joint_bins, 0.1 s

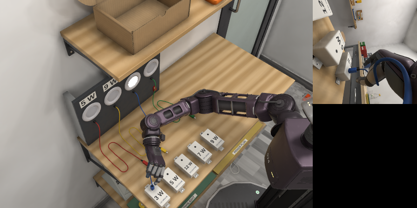R joints 57 32 -52 79 125 -64 -108, 533 6 76, 34 67 -66, -56 71 43, 24, tips 13 15 104, 13 65 105, 5 37 60, -8 34 52, -18 33 49. Torso joints 598. Base. Camera 531 448 1132, -2 -59 -81, -100 2 1

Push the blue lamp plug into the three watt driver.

138 136 119 133 129 136 157 76 128 128 128 128 128 128 128 128 128 128 128 128 128 128 128 129 128 128 128
